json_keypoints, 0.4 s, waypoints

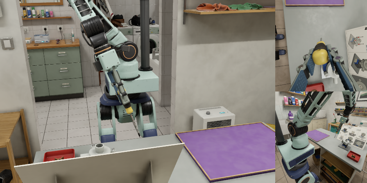R 500 -100 269, 19 32 -93, 96 15 25, 31. Base. Camera 1452 -252 636, -92 20 -34, 22 97 -2
{"arm": {"points": [477.0, -138.1, 380.0, 475.9, -103.9, 262.3, 524.3, -96.5, 274.8]}, "base": [0.0, 0.0, 0.000]}

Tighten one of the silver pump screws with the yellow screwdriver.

{"arm": {"points": [539.1, -168.2, 447.0, 541.7, -158.3, 327.1, 557.8, -146.7, 330.0]}, "base": [-0.1, -0.3, 0.000]}
